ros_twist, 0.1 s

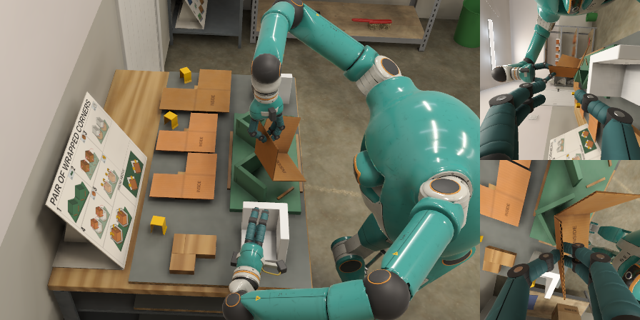R 428 -92 252, -8 -3 -100, -96 -25 8, 0, tips 0 -6 144, 12 7 146, -12 7 146. L 488 167 221, -35 -94 0, 0 0 -100, 44, tips 0 31 145, 12 -29 146, -12 -30 146. Base. Camera 687 930 1228, -13 -69 -71, -99 15 4

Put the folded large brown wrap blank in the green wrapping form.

right_twist: {linear: {x: -0.007, y: -0.011, z: -0.090}, angular: {x: -0.02, y: 0.06, z: 1.06}}
right_gripper: {position: 0.000}
right_thumb: {thumb_x: 0.000, thumb_y: 0.000, thumb_z: 0.000}
right_index: {index_x: 0.000, index_y: 0.000, index_z: 0.000}
right_middle: {middle_x: 0.000, middle_y: 0.000, middle_z: 0.000}
left_twist: {linear: {x: 0.000, y: 0.000, z: 0.000}, angular: {x: 0.00, y: 0.00, z: 0.00}}
left_gripper: {position: 0.044}
left_thumb: {thumb_x: 0.000, thumb_y: 0.000, thumb_z: 0.000}
left_index: {index_x: 0.000, index_y: 0.000, index_z: 0.000}
left_middle: {middle_x: 0.000, middle_y: 0.000, middle_z: 0.000}
cmd_vel: {linear: {x: 0.000, y: 0.000}, angular: {z: 0.00}}
